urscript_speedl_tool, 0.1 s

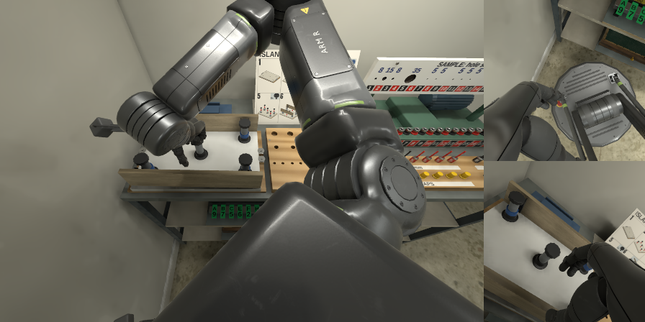R -140 380 303, 0 100 1, 0 -1 100, 58, tips 15 10 125, 24 83 126, 6 83 125, -10 40 65, -21 38 58. L -177 628 -105, 68 71 -17, 56 -66 -51, 96, tips 15 12 123, 21 -106 124, 4 -106 125, -13 -107 122, -28 -104 102. Base. Head -46 54. Camera 1417, 1 81 58, 100 -1 0

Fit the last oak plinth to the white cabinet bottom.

speedl(in_tool([0.000, 0.000, 0.000, 0.00, 0.00, 0.00]), a=5) # right
rq_move(101) # right
set_thumb([0.000, 0.000, 0.000]) # right
set_index([0.000, 0.000, 0.000]) # right
set_middle([0.000, 0.000, 0.000]) # right
set_ring([0.000, 0.000, 0.000]) # right
set_little([0.000, 0.000, 0.000]) # right
speedl(in_tool([0.000, 0.000, 0.000, 0.00, 0.00, 0.00]), a=5) # left
rq_move(0) # left
set_thumb([0.000, 0.000, 0.000]) # left
set_index([0.000, 0.000, 0.000]) # left
set_middle([0.000, 0.000, 0.000]) # left
set_ring([0.000, 0.000, 0.000]) # left
set_little([0.000, 0.000, 0.000]) # left
set_base([0.000, 0.000, 0.00])
set_head([0.00, 0.00])
